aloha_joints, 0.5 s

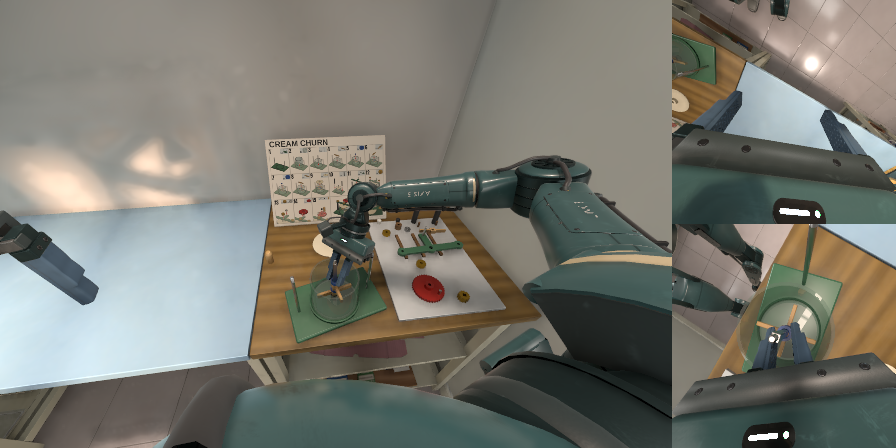R joints 81 54 -99 103 -71 66 -75, 402 -169 956, -21 42 -88, 90 44 0, 20. L joints 113 57 -83 122 -65 105 -110, 338 214 1201, 0 0 -100, 0 100 0, 110. Torso joints 474. Base. Camera 106 -35 1410, 69 -31 -66, -42 -91 0
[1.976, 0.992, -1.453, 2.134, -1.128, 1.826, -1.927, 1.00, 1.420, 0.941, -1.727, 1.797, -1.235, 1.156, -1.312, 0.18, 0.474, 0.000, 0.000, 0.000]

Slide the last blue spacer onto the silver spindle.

[1.977, 0.991, -1.452, 2.132, -1.126, 1.827, -1.927, 1.00, 1.434, 0.936, -1.765, 1.792, -1.228, 1.130, -1.323, 0.00, 0.473, 0.000, 0.000, 0.000]
